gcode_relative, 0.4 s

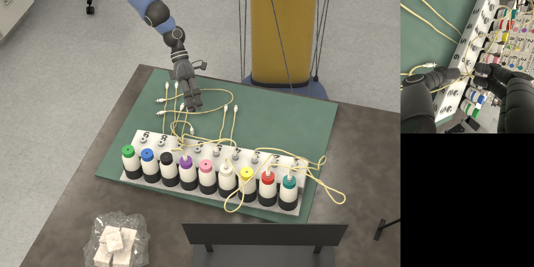R 867 -304 146, 73 29 -62, 58 23 78, 26, tips 0 -25 159, 15 23 160, -15 24 160. Base. Camera 2120 -38 1548, -63 -13 -77, -10 99 -8

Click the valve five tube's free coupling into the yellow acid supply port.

G91 G1 X-2.0 Y-12.0 Z-5.3 A-22.2 B11.2 C20.2 S26.6
